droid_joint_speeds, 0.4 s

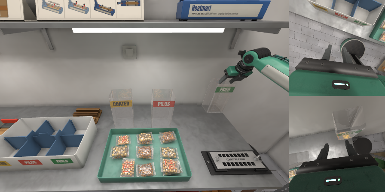R joints 88 69 -73 78 77 -75 16, 695 -602 1110, 51 -8 -85, -14 -99 0, 56. L joints 134 102 -100 133 102 -113 35, 329 470 1126, 15 0 -99, 2 -100 0, 36. Torso joints 630. Base. Head -9 34. Camera 141 -13 1439, 81 -12 -57, -15 -99 0

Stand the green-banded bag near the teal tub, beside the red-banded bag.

[-0.02, -0.26, 0.01, -0.41, -0.04, 0.07, -0.16, 0.50, 0.00, -0.01, -0.01, -0.01, 0.00, 0.01, 0.00, 0.68, 0.000, 0.000, 0.000, 0.002, 0.00, 0.00]
